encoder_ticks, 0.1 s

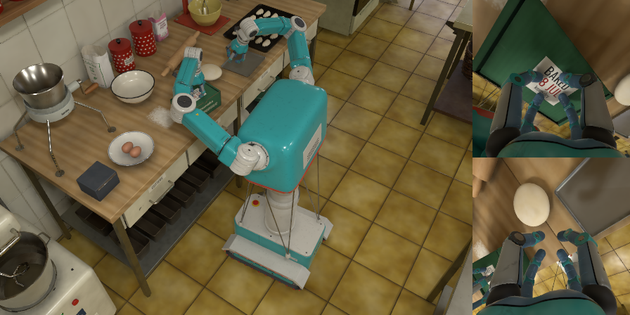R joints 80 81 -36 125 -87 99 63, 436 -297 138, 42 1 -91, -91 0 -42, 31, tips 0 -23 123, 22 0 124, 0 22 123, -23 0 123. L joints 115 22 -74 68 -75 96 58, 483 -32 101, 4 0 -100, 97 -23 4, 38, tips 0 26 123, 26 0 123, 0 -26 123, -26 0 123. Torso joints 282. Base. Camera -468 1211 1446, 33 -56 -76, -87 -49 -3
2961,2971,1634,3471,1056,3178,2766,31,0,-23,123,22,0,124,0,22,123,-23,0,123,3358,2295,1204,2819,1199,3138,2708,38,0,26,123,26,0,123,0,-26,123,-26,0,123,282,0,0,2048

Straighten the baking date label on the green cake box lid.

2963,2971,1636,3472,1058,3179,2767,32,0,-22,123,22,0,124,0,22,123,-23,0,123,3373,2296,1212,2802,1214,3162,2694,39,0,26,123,26,0,123,0,-27,123,-26,0,123,282,0,0,2048
